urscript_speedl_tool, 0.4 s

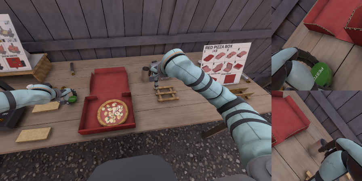R 94 375 368, 0 100 0, -27 0 96, 61, tips 13 -11 103, 12 89 104, 5 37 62. L -387 532 356, 0 100 0, -7 0 -100, 57, tips 13 -5 104, 18 -75 106, 4 -75 105. Base. Head -8 44. Camera 551, 1 78 63, 100 -2 0

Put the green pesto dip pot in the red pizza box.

speedl(in_tool([0.000, 0.000, 0.000, 0.00, 0.00, 0.00]), a=5) # right
rq_move(62) # right
set_thumb([0.000, 0.000, 0.000]) # right
set_index([0.000, 0.000, 0.000]) # right
set_middle([0.000, 0.000, 0.000]) # right
speedl(in_tool([0.001, -0.001, 0.000, 0.00, 0.00, 0.00]), a=5) # left
rq_move(122) # left
set_thumb([0.001, -0.003, 0.000]) # left
set_index([0.000, 0.019, 0.000]) # left
set_middle([0.000, 0.006, -0.002]) # left
set_base([0.000, 0.000, 0.000])
set_head([0.00, 0.00])
